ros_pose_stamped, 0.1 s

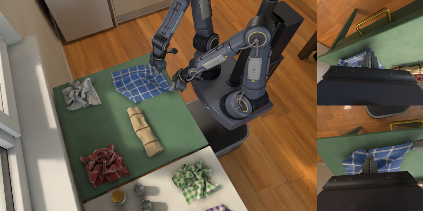R 351 -221 840, 14 0 -99, 4 100 0, 2. L 323 -89 836, 39 -27 -88, 57 82 0, 3. Base. Camera 651 490 1867, -19 -44 -88, -90 44 -3
right_pose: {position: {x: 0.3514, y: -0.2214, z: 0.8399}, orientation: {x: 0.018, y: 0.997, z: -0.001, w: 0.071}}
right_gripper: {position: 0.0023}
left_pose: {position: {x: 0.3234, y: -0.0889, z: 0.8361}, orientation: {x: 0.289, y: 0.926, z: -0.075, w: 0.233}}
left_gripper: {position: 0.0027}
base: {forward: 0.0000, left: 0.0000, turn_left: 0.000}

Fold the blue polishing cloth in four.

right_pose: {position: {x: 0.3521, y: -0.2071, z: 0.8290}, orientation: {x: 0.017, y: 0.997, z: -0.002, w: 0.072}}
right_gripper: {position: 0.0000}
left_pose: {position: {x: 0.3232, y: -0.0743, z: 0.8294}, orientation: {x: 0.289, y: 0.926, z: -0.073, w: 0.232}}
left_gripper: {position: 0.0046}
